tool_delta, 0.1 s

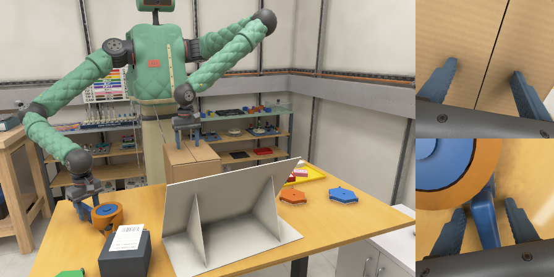R -462 549 867, 0 100 0, -60 0 -80, 50. L -95 354 1052, 0 100 0, -95 0 -32, 69. Base. Camera 570, -1 30 95, 100 3 0

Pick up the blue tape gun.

R500500502500500500500 L499499505500500500501 B500500500
